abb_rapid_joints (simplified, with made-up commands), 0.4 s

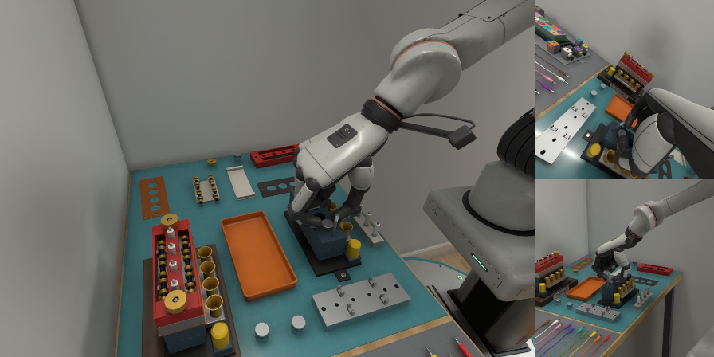R joints -7 -9 128 -3 27 -12, 548 84 79, 0 0 -100, 99 16 0, 8, tips 25 46 155, 25 88 157, 9 63 100, -14 58 88, -31 56 80. Torso joints 415. Base. Camera 713 451 462, -13 -80 -59, -99 15 1
MoveAbsJ [-6.6,-8.8,128.4,-3.2,26.9,-12.2], v10, fine, tool0;
g_MoveTo 8.0;
Set_thumb [24.7,46.1,154.5];
Set_index [24.8,87.6,157.4];
Set_middle [9.0,63.3,100.3];
Set_ring [-14.2,58.2,87.9];
Set_little [-30.6,56.2,80.2];
Set_torso [414.8];
Set_base [0.0,0.0,0.0];

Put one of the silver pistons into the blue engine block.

MoveAbsJ [-6.7,-9.6,127.9,-3.9,28.5,-12.2], v30, fine, tool0;
g_MoveTo 7.0;
Set_thumb [24.9,46.3,154.5];
Set_index [24.5,87.2,157.2];
Set_middle [9.0,62.9,104.6];
Set_ring [-14.1,57.9,92.9];
Set_little [-29.9,56.6,83.2];
Set_base [-0.2,0.0,0.0];
